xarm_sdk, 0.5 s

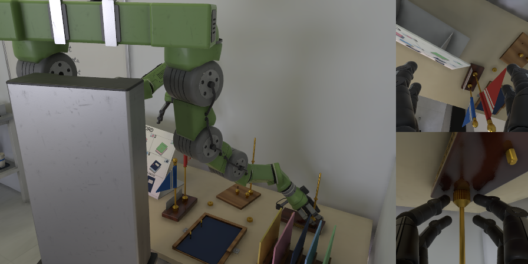R 440 -628 51, 5 -72 -70, 100 8 -1, 33, tips 18 -24 147, 18 25 147, -18 24 147, -18 -24 147. L 635 -19 333, 0 0 -100, 0 -100 0, 126, tips 18 74 147, 18 -74 147, -18 -74 147, -18 74 147. Base. Camera -691 -344 815, 92 15 -36, 17 -98 2
right.set_servo_cartesian([440.4, -628.4, 51.0, -179.3, 45.8, 95.1])
right.set_gripper_position(224)
right.move_thumb(18.3, -24.4, 146.5)
right.move_index(18.4, 24.8, 146.5)
right.move_middle(-18.4, 24.4, 146.6)
right.move_ring(-18.4, -24.4, 146.6)
left.set_servo_cartesian([635.5, -18.8, 333.0, -179.9, 0.2, 0.0])
left.set_gripper_position(850)
left.move_thumb(18.4, 74.0, 146.6)
left.move_index(18.4, -74.1, 146.5)
left.move_middle(-18.4, -74.1, 146.5)
left.move_ring(-18.4, 74.1, 146.5)
base.move(0.0, 0.0, 0.0)

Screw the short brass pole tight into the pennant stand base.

right.set_servo_cartesian([443.7, -627.9, 51.2, -179.4, 46.2, 119.3])
right.set_gripper_position(223)
right.move_thumb(18.3, -25.0, 146.5)
right.move_index(18.4, 25.0, 146.5)
right.move_middle(-18.4, 24.0, 146.7)
right.move_ring(-18.4, -24.0, 146.7)
left.set_servo_cartesian([635.4, -18.9, 333.0, -180.0, 0.1, 0.0])
base.move(0.0, 0.2, 0.0)
